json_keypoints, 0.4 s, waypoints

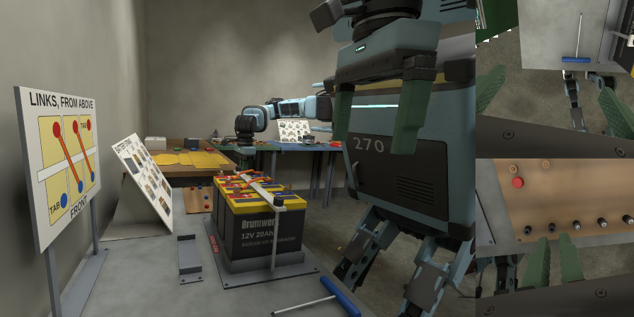R 324 -425 115, -1 0 -100, -5 -100 0, 13. L 471 176 333, -1 0 -100, -34 -94 0, 110. Base. Camera 751 364 352, -44 -88 -19, -90 44 5
{"right": {"points": [325.3, -424.8, 235.0, 325.4, -408.4, 115.0, 323.6, -441.1, 115.0]}, "left": {"points": [471.4, 176.4, 453.3, 448.3, 115.5, 333.5, 492.8, 237.1, 333.1]}, "base": [0.0, 0.0, 0.000]}

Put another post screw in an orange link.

{"right": {"points": [299.1, -459.4, 184.8, 299.3, -443.0, 64.8, 297.2, -475.6, 64.8]}, "left": {"points": [471.2, 176.1, 453.4, 448.1, 115.3, 333.5, 492.5, 237.0, 333.3]}, "base": [0.2, 0.0, 0.000]}
